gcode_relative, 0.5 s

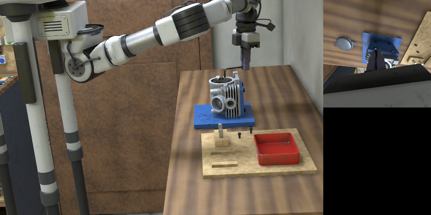R 732 221 172, -6 -2 -100, 39 -92 0, 4. Base. Camera 628 -1573 657, -10 94 -32, 99 8 -8

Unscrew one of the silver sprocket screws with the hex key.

G91 G1 X-7.5 Y14.1 Z-2.1 A-0.7 B1.8 C11.3 S0.3
